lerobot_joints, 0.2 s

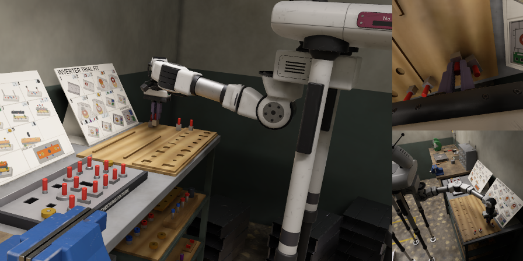R joints -6 98 94 62 81 90 30, 830 -281 927, 0 -1 -100, 100 8 0, 11. Torso joints 617. Camera -31 1107 1294, 42 -87 -25, -89 -45 9
{"j1.pos": -5.7, "j2.pos": 97.9, "j3.pos": 94.0, "j4.pos": 61.8, "j5.pos": 80.8, "j6.pos": 89.5, "j7.pos": 29.7, "grip.pos": 10, "t1.pos": 616.9}

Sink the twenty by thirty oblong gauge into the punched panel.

{"j1.pos": -8.8, "j2.pos": 101.0, "j3.pos": 92.0, "j4.pos": 64.6, "j5.pos": 78.9, "j6.pos": 92.2, "j7.pos": 29.7, "grip.pos": 0, "t1.pos": 616.9}
